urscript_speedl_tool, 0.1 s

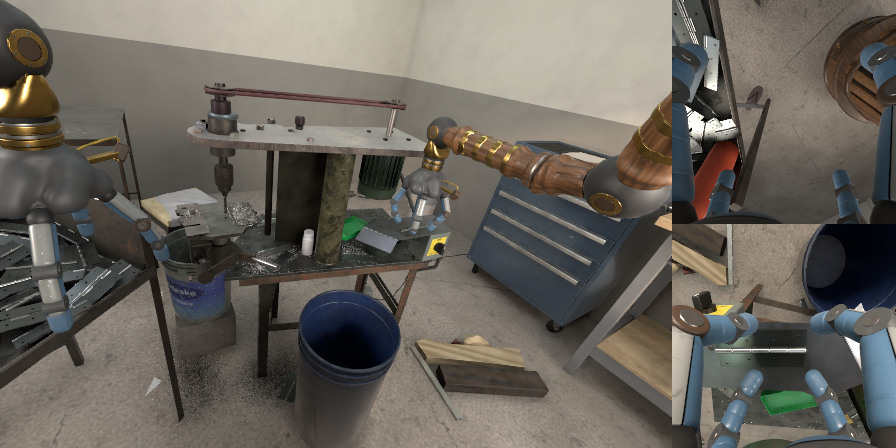R 314 428 840, 0 100 0, -96 0 29, 82, tips 0 -51 179, 51 0 179, 0 51 179, -51 0 179. L -341 321 356, 0 100 0, 88 0 47, 195, tips 0 110 179, 110 0 179, 0 -110 179, -110 0 179. Camera 643, 7 49 87, 99 -14 0

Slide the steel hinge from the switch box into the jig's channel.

speedl(in_tool([-0.010, 0.010, 0.020, 0.00, 0.00, 0.00]), a=5) # right
rq_move(174) # right
set_thumb([0.000, 0.034, 0.000]) # right
set_index([-0.042, 0.000, 0.000]) # right
set_middle([0.000, -0.042, 0.000]) # right
set_ring([0.042, 0.000, 0.000]) # right
speedl(in_tool([0.000, 0.000, 0.000, 0.00, 0.00, 0.00]), a=5) # left
rq_move(0) # left
set_thumb([0.000, 0.000, 0.000]) # left
set_index([0.000, 0.000, 0.000]) # left
set_middle([0.000, 0.000, 0.000]) # left
set_ring([0.000, 0.000, 0.000]) # left
